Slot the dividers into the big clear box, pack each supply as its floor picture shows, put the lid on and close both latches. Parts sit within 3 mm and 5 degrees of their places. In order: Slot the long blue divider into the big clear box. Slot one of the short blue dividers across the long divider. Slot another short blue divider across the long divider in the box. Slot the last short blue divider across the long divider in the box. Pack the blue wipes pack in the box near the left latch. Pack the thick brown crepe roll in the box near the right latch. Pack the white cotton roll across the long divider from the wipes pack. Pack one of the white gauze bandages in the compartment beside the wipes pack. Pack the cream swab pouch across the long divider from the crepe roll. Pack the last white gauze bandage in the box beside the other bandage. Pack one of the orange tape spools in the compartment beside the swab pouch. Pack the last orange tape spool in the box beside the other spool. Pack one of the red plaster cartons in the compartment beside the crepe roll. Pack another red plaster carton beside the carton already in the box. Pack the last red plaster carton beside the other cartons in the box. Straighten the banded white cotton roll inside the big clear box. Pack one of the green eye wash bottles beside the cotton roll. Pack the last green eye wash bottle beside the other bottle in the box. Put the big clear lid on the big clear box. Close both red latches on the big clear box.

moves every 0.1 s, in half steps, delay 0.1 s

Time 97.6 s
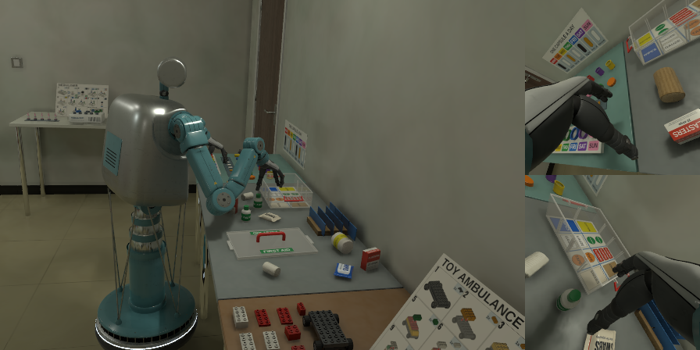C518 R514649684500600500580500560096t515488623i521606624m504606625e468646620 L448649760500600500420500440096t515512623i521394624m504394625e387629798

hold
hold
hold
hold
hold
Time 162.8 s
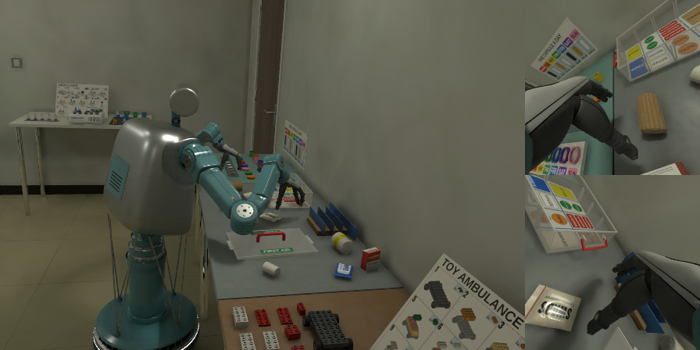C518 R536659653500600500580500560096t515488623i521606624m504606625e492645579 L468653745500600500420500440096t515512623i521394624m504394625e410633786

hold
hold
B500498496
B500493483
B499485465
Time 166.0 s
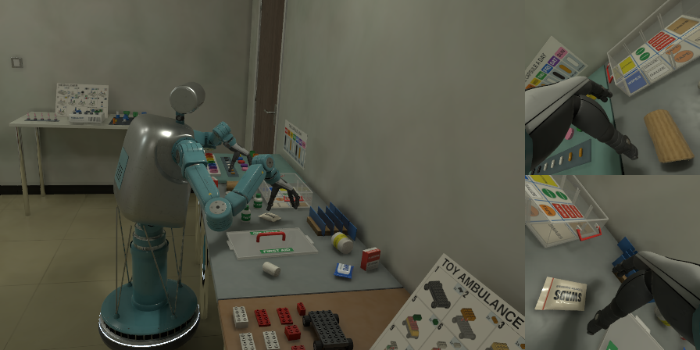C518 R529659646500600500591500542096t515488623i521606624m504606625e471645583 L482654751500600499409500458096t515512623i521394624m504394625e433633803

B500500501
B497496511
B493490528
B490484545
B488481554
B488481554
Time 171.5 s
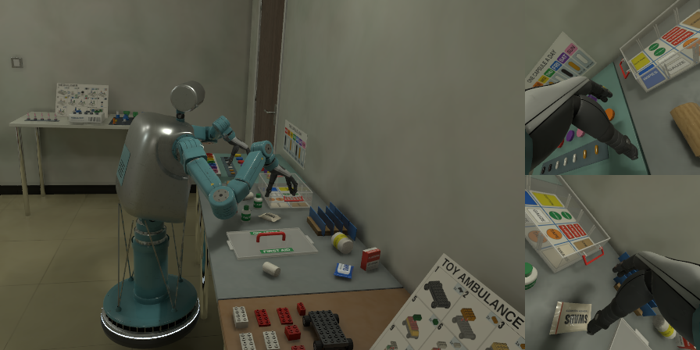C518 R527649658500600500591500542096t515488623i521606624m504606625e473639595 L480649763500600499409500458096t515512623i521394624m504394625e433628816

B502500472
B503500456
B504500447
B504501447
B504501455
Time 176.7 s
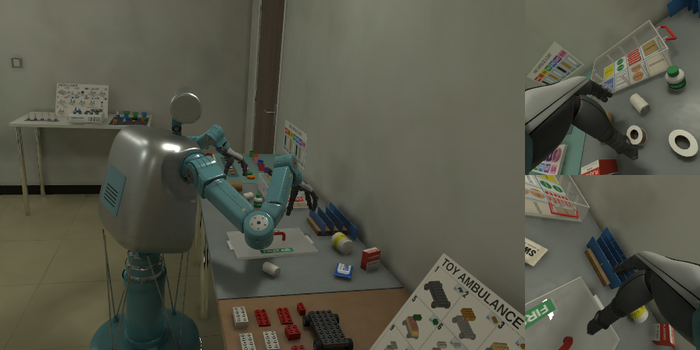C518 R544649616500600500580500560096t515488623i521606624m504606625e505639542 L476649708500600499420500440096t515512623i521394624m504394625e419628750

hold
hold
B499501500
B491505501
B479510501
B472513502
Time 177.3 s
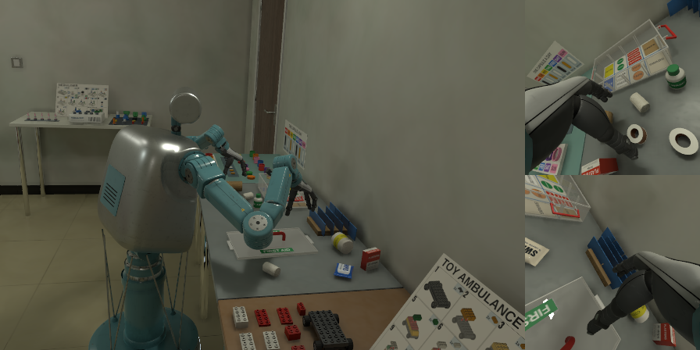C518 R540650615500600500580500560096t515488623i521606624m504606625e500639542 L471649708500600499420499440096t515512623i521394624m504394625e414628750

B476511502
B488506501
hold
hold
hold
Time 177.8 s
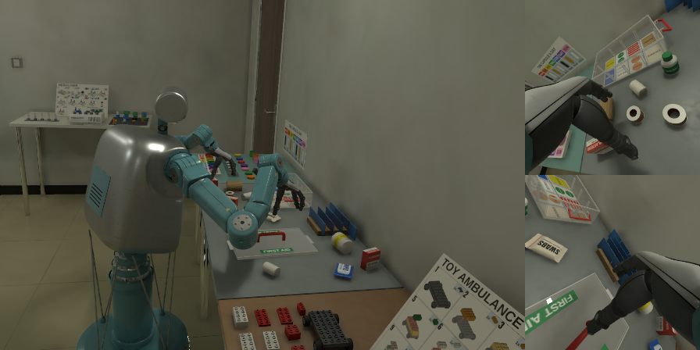C518 R532649614500600500580500560096t515488623i521606624m504606625e493639540 L464649707500600499420500440096t515512623i521394624m504394625e407628748

hold
hold
hold
B503501495
B512505481
B524509463
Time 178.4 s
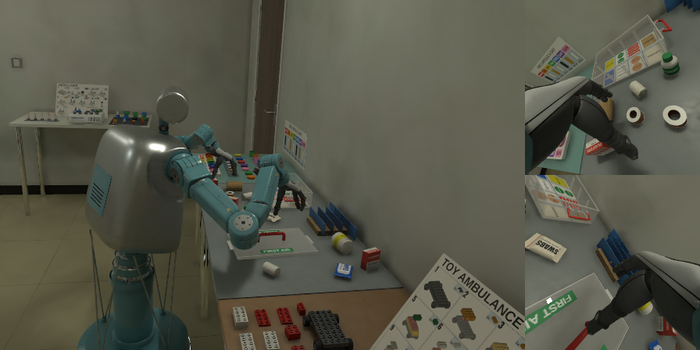C518 R533649612501600500581500559096t515488623i521606624m504606625e493639540 L467648706500600500419500442096t515512623i521394624m504394625e411628750

B533512450
B536513446
B533511451
B524508464
B511504482
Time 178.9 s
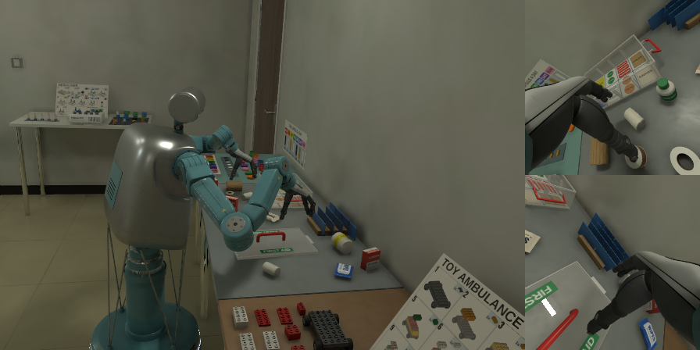C518 R541649601500600500590500543096t515488623i521606624m504606625e488639536 L493649705500600499410500457096t515512623i521394624m504394625e445628757

hold
hold
hold
hold
hold
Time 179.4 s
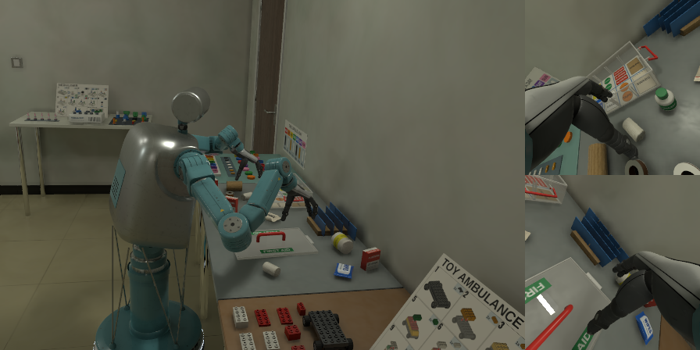C518 R541649600500600500590500543096t515488623i521606624m504606625e487639536 L493649704500600499409500457096t515512623i521394624m504394625e446628757

hold
B499497500
B496487499
B492475499
B490468498
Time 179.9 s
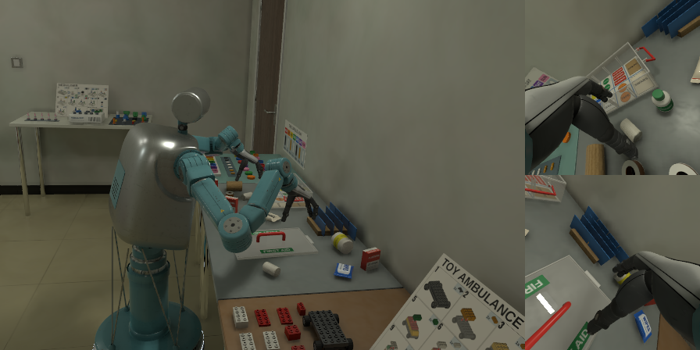C518 R542649592500600500591500542096t515488623i521606624m504606625e488638530 L494649697500600499409500458096t515512623i521394624m504394625e446628752

B491471498
B495484499
hold
hold
hold
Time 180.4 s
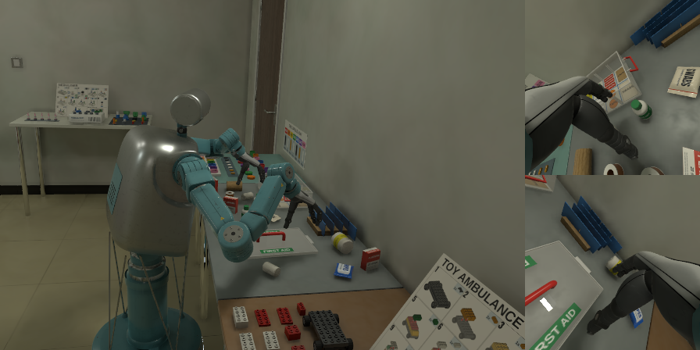C518 R542649586500600500591500542096t515488623i521606624m504606625e489639521 L495649690500600499409500458096t515512623i521394624m504394625e448628743

hold
hold
hold
B499499503
B497495515
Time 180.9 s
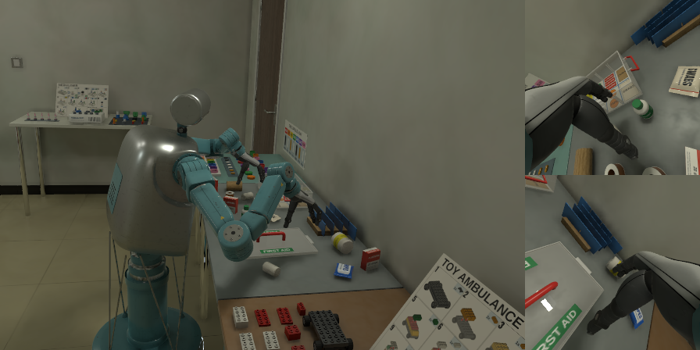C518 R542649586500600500590500543096t515488623i521606624m504606625e489639522 L494649691500600499410500457096t515512623i521394624m504394625e448628743

B494488533
B492483548
B491481554
B491482552
B493485541
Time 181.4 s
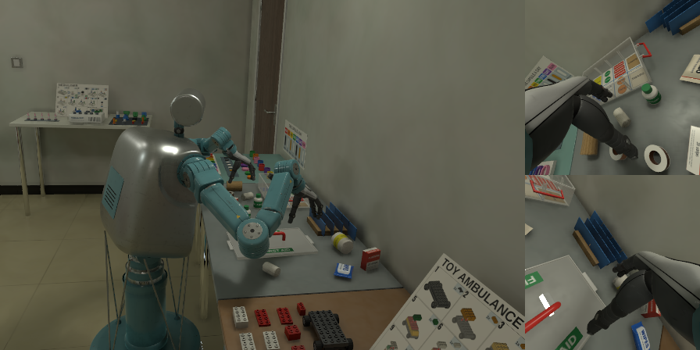C518 R547649603500600500581500558096t515488623i521606624m504606625e505638529 L480649697500600499419500442096t515512623i521394624m504394625e427628741

B496492523
hold
hold
hold
hold
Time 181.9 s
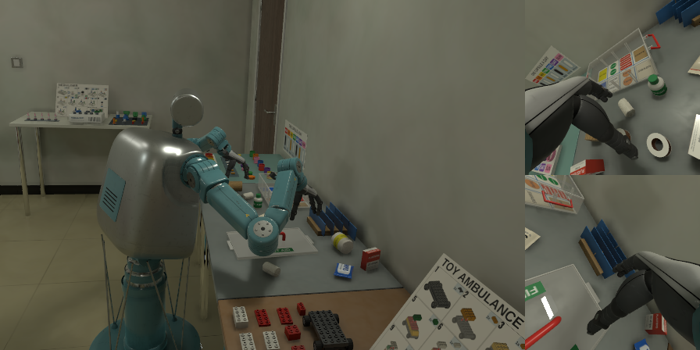C518 R547649605500600500580500560096t515488623i521606624m504606625e508639531 L479649698500600499420500440096t515512623i521394624m504394625e422628740

hold
hold
B498496500
B493485500
B487473500
B484468500
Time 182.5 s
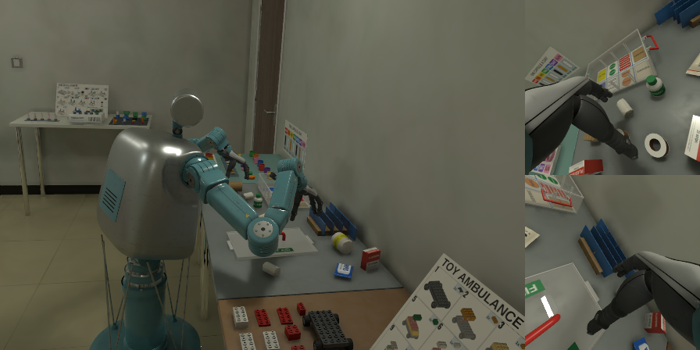C518 R548649599500600499580500560096t515488623i521606624m504606625e509638525 L480649691500600499420500440096t515512623i521394624m504394625e423628733

B487474500
B494488500
hold
hold
hold
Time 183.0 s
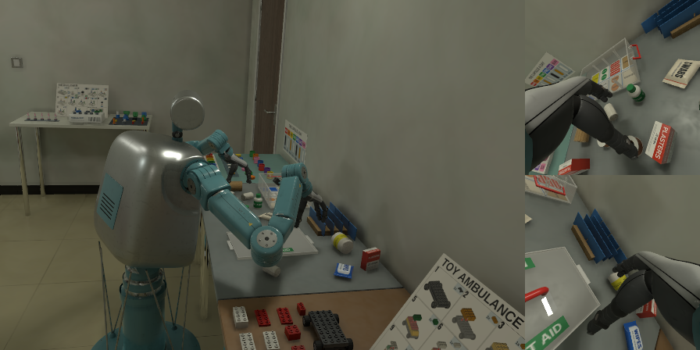C518 R550649591500600500580500560096t515488623i521606624m504606625e511639517 L481649684500600499420500440096t515512623i521394624m504394625e424628726

hold
hold
hold
B501502495
B505507481
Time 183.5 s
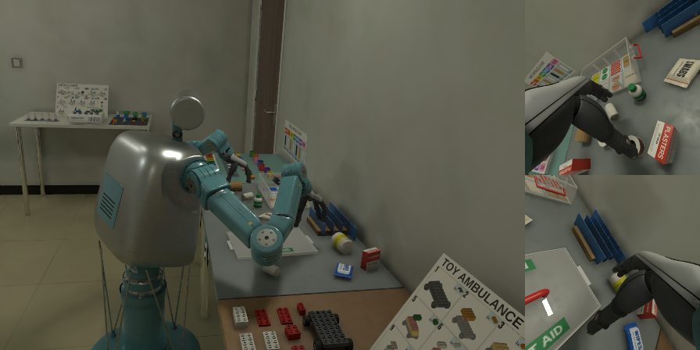C518 R550649591500600500580500560096t515488623i521606624m504606625e510639517 L482649684500600500420500440096t515512623i521394624m504394625e425628726

B510514463
B514519450
B515521445
B514519450
B510514463
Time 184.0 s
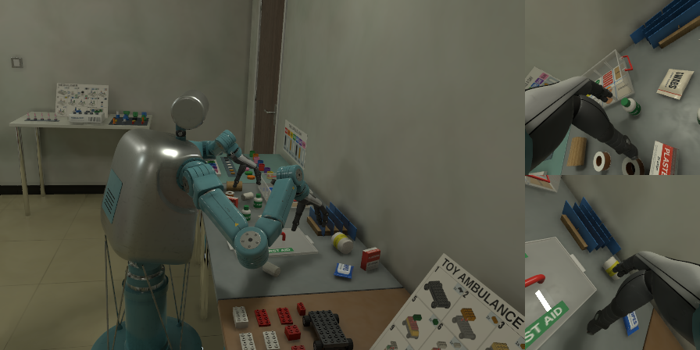C518 R547649578500600500589500547096t515488623i521606624m504606625e495639511 L495649680500600499411500454096t515512623i521394624m504394625e448628731

B504506483
hold
hold
hold
hold
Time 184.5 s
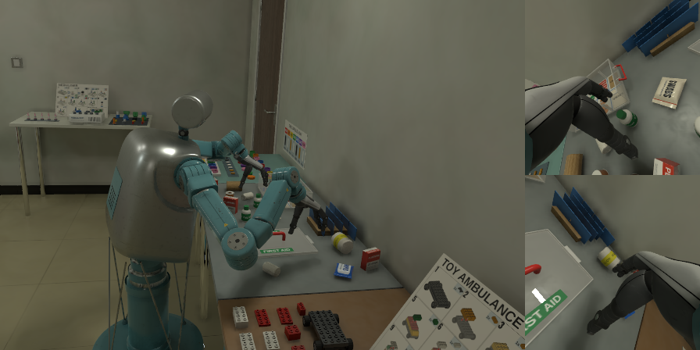C518 R546649574500600500591500542096t515488623i521606624m504606625e492639510 L498649679500600499409500458096t515512623i521394624m504394625e451628732

hold
hold
B496501508
B489504525
B481507542
B477508552
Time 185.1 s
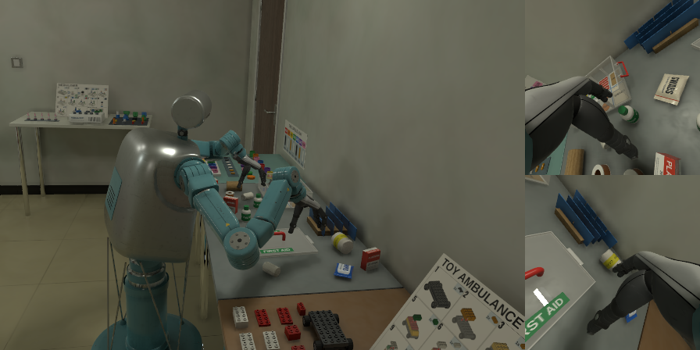C518 R545649581500600500588500547096t515488623i521606624m504606625e495639516 L492649683500600500412500453096t515512623i521394624m504394625e438628734

B476508553
B480507545
B487504530
hold
hold
